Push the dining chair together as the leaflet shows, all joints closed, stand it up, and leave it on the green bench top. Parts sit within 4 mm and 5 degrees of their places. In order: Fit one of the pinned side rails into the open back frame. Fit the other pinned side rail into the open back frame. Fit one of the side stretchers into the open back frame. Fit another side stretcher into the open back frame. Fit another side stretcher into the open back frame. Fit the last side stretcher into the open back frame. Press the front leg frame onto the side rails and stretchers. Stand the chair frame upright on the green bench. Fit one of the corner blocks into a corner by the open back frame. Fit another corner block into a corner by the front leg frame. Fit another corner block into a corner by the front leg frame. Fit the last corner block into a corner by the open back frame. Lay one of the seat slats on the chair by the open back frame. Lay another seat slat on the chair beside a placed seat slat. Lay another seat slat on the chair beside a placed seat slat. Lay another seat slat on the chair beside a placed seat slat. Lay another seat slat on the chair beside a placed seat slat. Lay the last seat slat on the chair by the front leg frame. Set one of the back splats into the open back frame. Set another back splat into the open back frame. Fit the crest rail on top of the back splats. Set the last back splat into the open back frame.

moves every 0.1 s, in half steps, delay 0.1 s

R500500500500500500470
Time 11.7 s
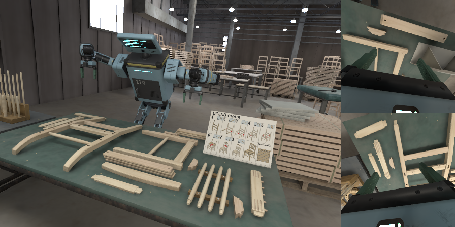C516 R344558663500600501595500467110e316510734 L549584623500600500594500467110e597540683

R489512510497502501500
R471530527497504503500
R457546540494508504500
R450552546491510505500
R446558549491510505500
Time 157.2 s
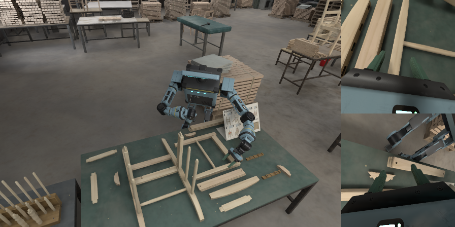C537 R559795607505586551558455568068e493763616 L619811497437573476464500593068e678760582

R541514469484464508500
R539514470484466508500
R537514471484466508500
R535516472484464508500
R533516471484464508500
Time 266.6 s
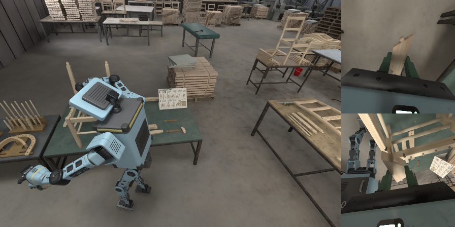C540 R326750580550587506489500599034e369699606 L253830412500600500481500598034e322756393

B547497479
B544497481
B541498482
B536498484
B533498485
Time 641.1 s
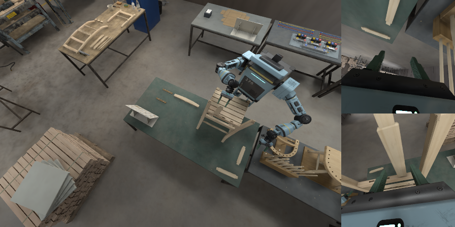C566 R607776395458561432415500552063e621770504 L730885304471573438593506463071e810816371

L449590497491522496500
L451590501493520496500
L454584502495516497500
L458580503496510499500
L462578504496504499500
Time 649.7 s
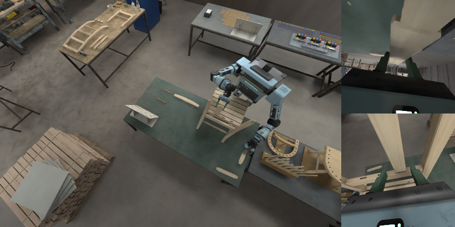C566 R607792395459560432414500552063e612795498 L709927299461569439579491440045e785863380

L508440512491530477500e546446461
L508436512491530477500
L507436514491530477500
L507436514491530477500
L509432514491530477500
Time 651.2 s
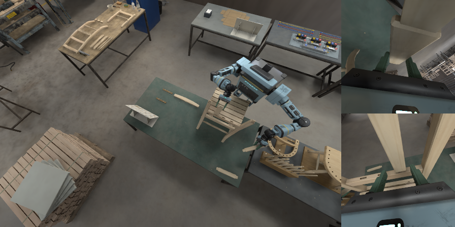C566 R607792395459560432414499552063e612795498 L716869313464579450491444418045e808810361

L510416521489528477500
L512414521491528477500
L512416521491530477500
L512416521489530477500
L511416523489528477500
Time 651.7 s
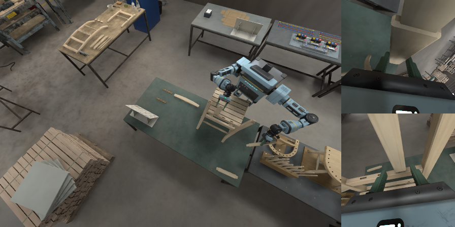C566 R607792395459560432414499552063e612795498 L720846319468581451457442431045e812794363

L511416523491528477500
L511416523491528477500
L512414521489528477500
L512416521489528477500
L512418521489528477500
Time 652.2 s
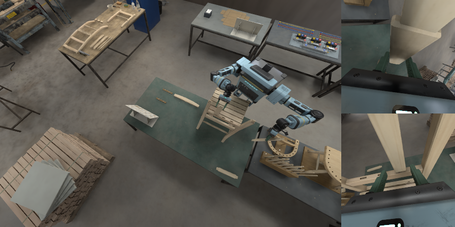C566 R607792395459560432414499552063e612795498 L723823325473583451430448451045e813783366

L511418523489528477500
L511418523491528477500
L511418523491528475500
L512418521489528475500
L512420519489528477500
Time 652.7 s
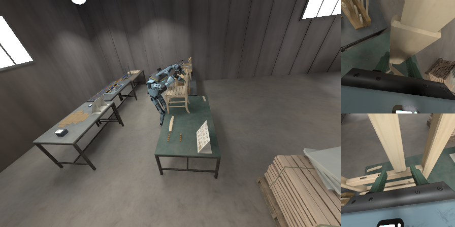C535 R541726816579560489486499401063e444728780 L552735951556583501556463426045e480701999

L478424504524528500500
L478426504524526500500
L477428501526526499500
L479430502526526499500
L480434503524526500500
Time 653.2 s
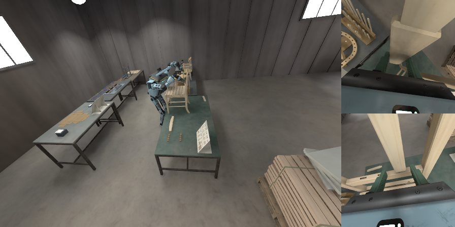C535 R541726816579560489486499401063e444728780 L546715952557582507535483408045e474690999

L482438501523524502500
L483444503522522501500
L484450501517518500500
L490468500510512500500
L497488500
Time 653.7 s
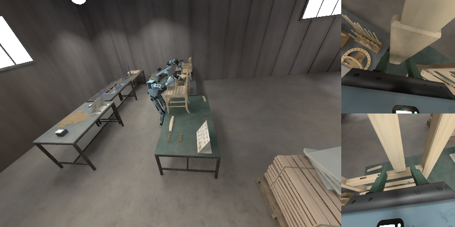C535 R540726816579560489486499401063e444728780 L542701952558581510518500402045e471683999

hold
hold
hold
B501497497
B504492492
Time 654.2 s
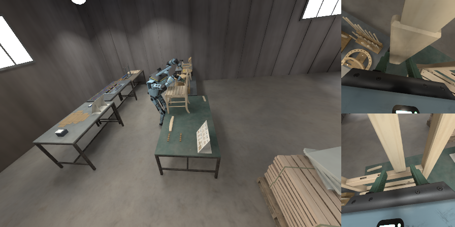C535 R540725816579560489486499401063e443728779 L542701952558581510517500402045e471683999

B506486486
B509480480
B511475475
L498498496 B512471471
B513468468
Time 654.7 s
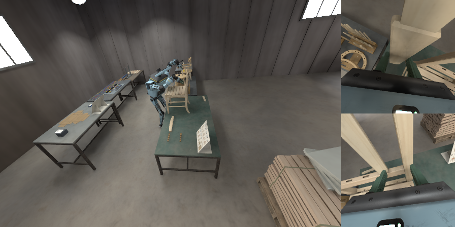C535 R532726793578561482478499402063e433728765 L545701928558581506510500400045e478683989

B514465466
B515464465
B516463464
B515464464
B514465465
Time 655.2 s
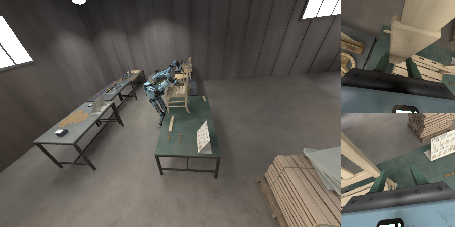C535 R514726756575561472466500406063e412728741 L544701888558581498497500400045e486683958

B513468468
B512472472
B510476476
B508481481
B506486486
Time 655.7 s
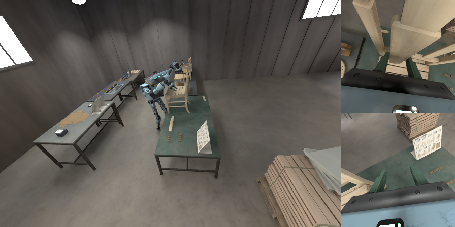C535 R497726730572561465457500410063e394728725 L540701859558581492487500401045e490683934

B504492492
hold
hold
hold
hold
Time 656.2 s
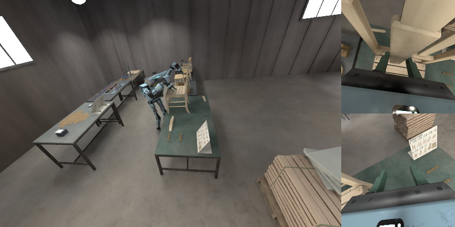C535 R495726727571560464455499411063e391728723 L540701855558581491485500401045e490683930

hold
hold
hold
hold
L526492502
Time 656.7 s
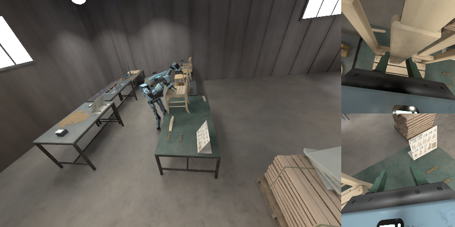C535 R495726727571560464455499411063e391728723 L540701855558581491485500401045e490683930

L552486503
L568488505
L572494506
L567508507501498498500
L551524505
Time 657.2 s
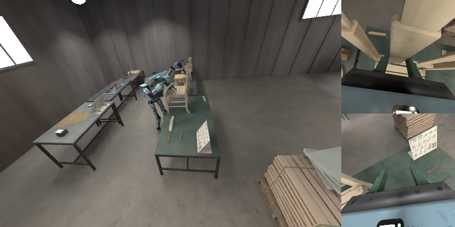C535 R495726727571560464455499411063e391728723 L556700856557581492486500401045e494684926

L525538503
L503542502
L496526502
L497508500
hold
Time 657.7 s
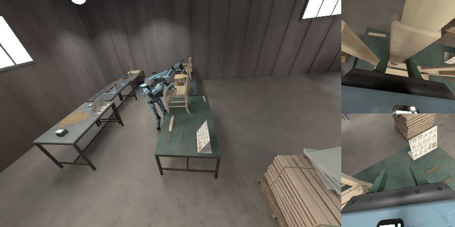C535 R495726727571560464455499411063e391728723 L559707857558581492486500401045e497688928

hold
hold
L498504499500498500500
L497508498
L497510498
L497510500
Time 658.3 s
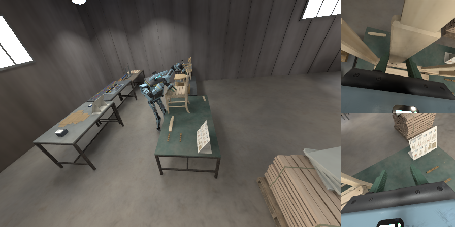C535 R495726727571560464455499411063e391728723 L559709856558581493487500401045e497688928

L497510500
L497508500
L500506500
L500506500
L498508499
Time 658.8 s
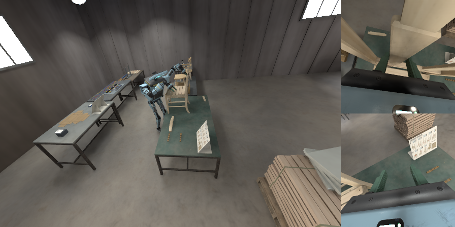C535 R495726727571560464455499411063e391728723 L558711856558581492487500401045e497689928

L498508499
L497510500
L497510500499500502500
L497512500
L498512499
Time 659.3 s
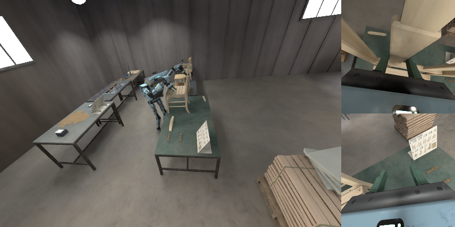C535 R495726727571560464455499411063e391728723 L558713856558581492487500401045e498691929

L498512499
L497510500
L497512500
L497510500
L498506499
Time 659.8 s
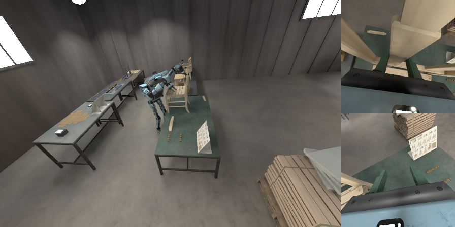C535 R495726727571560464455499411063e391728723 L557716857558581492487500401045e499692930

hold
hold
L500500500500500500500
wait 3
R486528492502502501518 L500500500500500500518
R469558485503506500500
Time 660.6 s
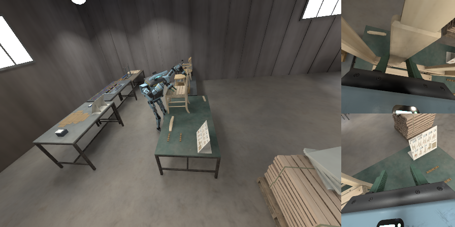C535 R494726727571560464455500411063e390729723 L557716857558581492487500401045e498692930

R458578477506516502500
R453582473510524503500
R450588474514528505500 L494496501
R446590473514528505500 L489490502500500503500
R440592471514530505500 L479474502
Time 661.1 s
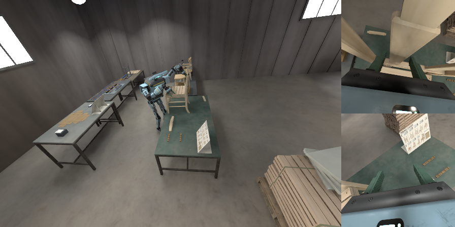C535 R482747720562565457439505421081e380742718 L557716857558581492487500401063e498692930

R439594468514530505500 L470460503
R438594470512530507500 L465452504
R436592469511530505500 L466454505
R436592469511530505500 L479472502
R435594470511530505500 L493492500
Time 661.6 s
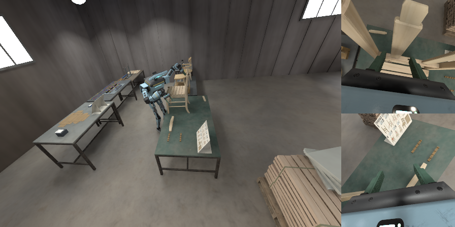C535 R465772712546573450420510441081e368754717 L549705858558581492487500401063e494687930

R435592470512530504500
R435590470512530504500
R434590472511530505500
R434592472511530505500
R434592472511530505500
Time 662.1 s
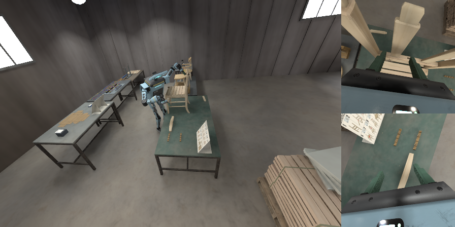C535 R447797705528580447406511467081e356764719 L548705858557581492487500401063e494687930

R434590472511530505500
R434590475511530505500
R434592475509530504500
R434592475509530504500
R434590475509530504500
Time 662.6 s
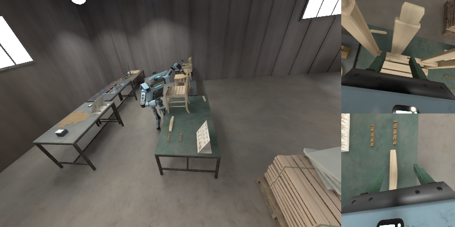C535 R429822698510586450400509496081e346771722 L548705858557581492487500401063e494687930

R435590477509530504500
R436590479509530504500
R438592480509530504500
R440588481508530503500
R443586483508530503500
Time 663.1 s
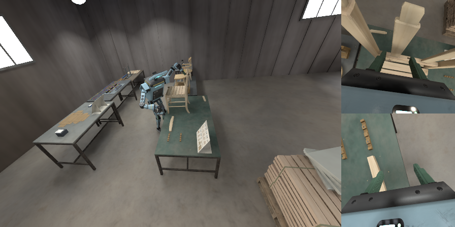C535 R412846692493590457403504525081e342778726 L548705858557581492487500401063e494687930

R446580486508528503500
R452574487508524503500e505516511
R458566489506520502500
R476538492503512500500
hold
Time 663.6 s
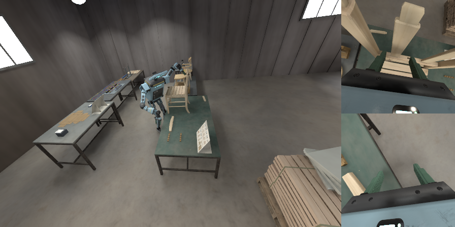C535 R399866688482592465411500546081e342783730 L548705857557581492487500401063e494687930

hold
hold
hold
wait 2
R500498500
hold
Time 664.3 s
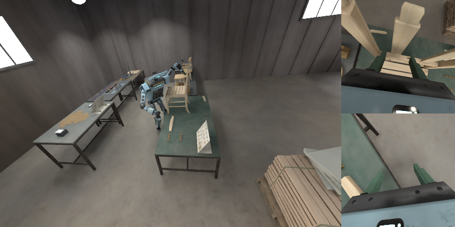C535 R399866688482592465411500546081e342783729 L548705857557581492487500401063e494687930

hold
hold
B497501505
B490504519
B480507537
B473509550
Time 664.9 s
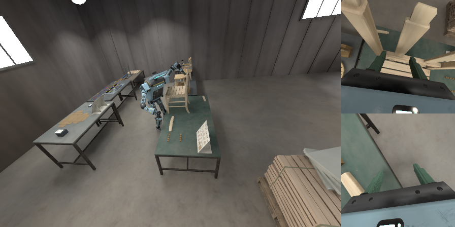C535 R406867692484592465409500542081e347783731 L547705869558582496492501400063e487687940

B472509552
L498498503 B477508543
B486505526
B497504512
B504508512
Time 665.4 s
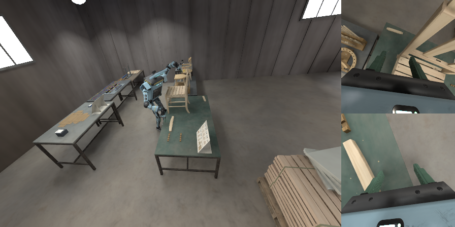C535 R422866706489592463404500529081e359783736 L537705901558581503505500400063e470687962

B508516525
R505498504 B509524537
B509528543
B509528542
B508524536
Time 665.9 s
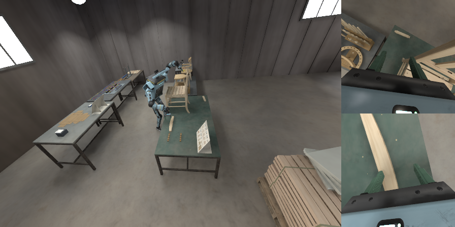C535 R452866720494592462401500517081e386783741 L543705927557582510518500402063e468687979

B505516524
B502506511
hold
hold
hold
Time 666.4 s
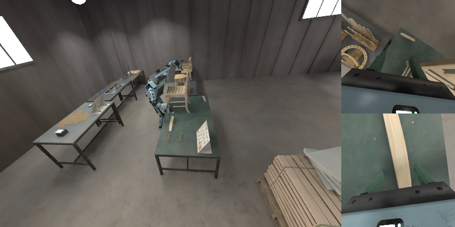C535 R462866725495592461401500513081e395783744 L542705936557581513522500402063e466687985

hold
hold
hold
hold
hold
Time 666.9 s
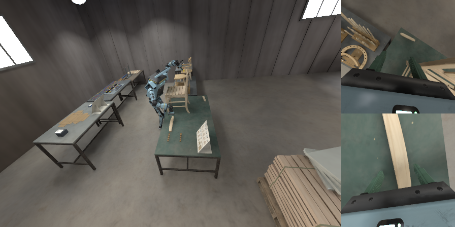C535 R462866725495592461401500512081e395783744 L543705936556581513522500403063e466687985

hold
R497516498
R494534495
R492544494500500503500
R493544492
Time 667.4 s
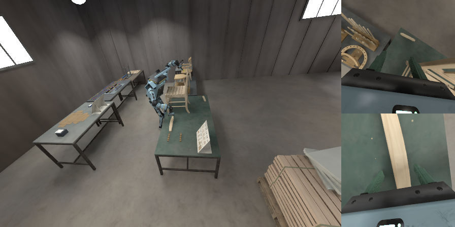C535 R461872724495592462401499513081e396785745 L543705936556581513522500403063e466687985

R493542492
R496538492
R499534492
R499532494
R499528494
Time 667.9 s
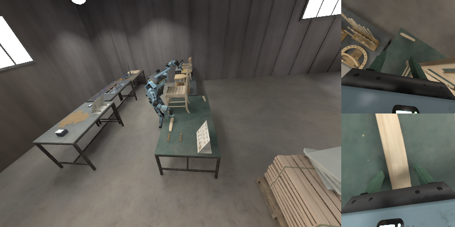C535 R460882722494592462401499513081e399789750 L543705936556581513522500403063e466687985

R501522496
R500512497
hold
hold
R500500500500502500460
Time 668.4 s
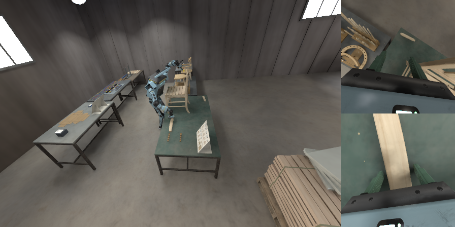C535 R460885721494592462401499512081e400790751 L543705936556581513522500403063e466687985

R500500500500502500460
R502500501500500500460
R500500500500500500460
R500500500500500500490
R500500500500500500490
R500500500500500500490
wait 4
R500478500
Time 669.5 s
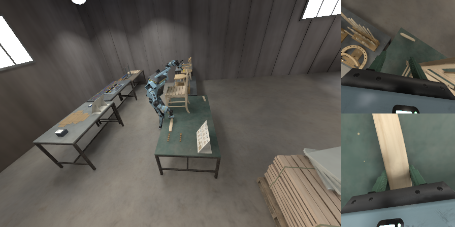C535 R460885721494592462401499513057e401790751 L543705936556581513522500403063e466687985

R500454500
R502430497
R500418500
R498406503
R493400510502498501500
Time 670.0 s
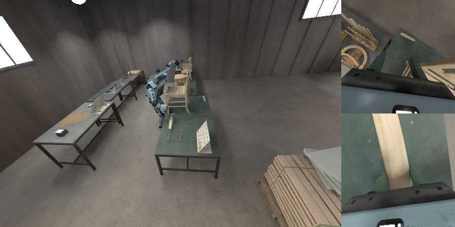C535 R460867722494592462401499513057e393783743 L543705936556581513522500403063e466687985

R492396514
R491392519
R491388523e480454470
R491388526e484454474
R493388527
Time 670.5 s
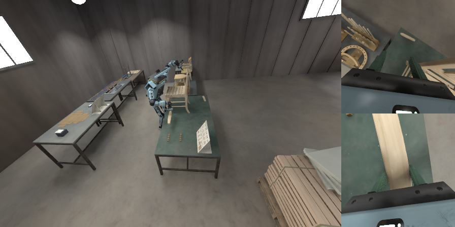C535 R457839727494593463401499512057e386772735 L543705936556582513522500403063e466687985

R493390527
R493390527
R493390530
R493388530
R493392530e512458487
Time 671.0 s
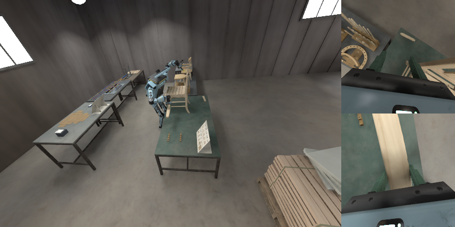C535 R456810735494593463401499512057e385763732 L543705936556581513522500403063e466687985

R493394530e517440483
R494398528e519428481
R494402528e518426486
R496406526e519428491
R496410526e518424493
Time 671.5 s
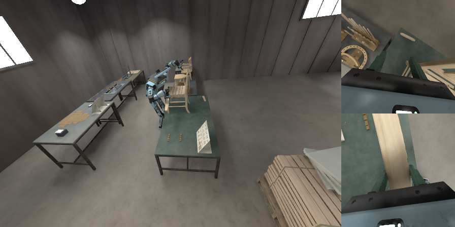C535 R454783742494593463401499512057e390745728 L543705936557581513522500403063e466687985

R494414525e515420496
R495418524e510420500
R496426519498502499500e509428504
R499456512e503454502
R499486504
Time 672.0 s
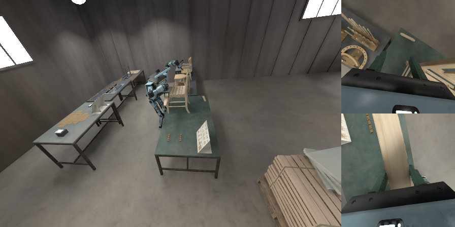C535 R453765747494592462401499513057e392727728 L543705936556582513522500403063e466687985

hold
R500498500
R500494500497500500500 L499498502
R500482500e500486503 L496484502498500499500e498492503
R500462500497500498500e495468506 L495464504500500497500e495474506
